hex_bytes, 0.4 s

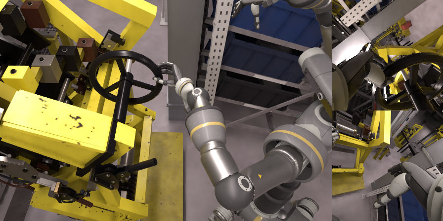R 269 558 823, 0 100 0, -68 0 73, 81, tips 13 -10 103, 18 89 104, 3 90 105, -11 90 102, -24 88 86. L -41 702 704, -94 17 30, -29 4 -96, 18, tips 11 -23 104, 16 -53 105, 2 -54 105, -11 -56 102, -24 -50 91. Camera 2166, -1 79 61, 100 1 0

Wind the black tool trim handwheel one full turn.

800801800800800800000800800800800800800800800800800800800800800800B428439167C03449D8F96800800800800800800800800800800800800800800800
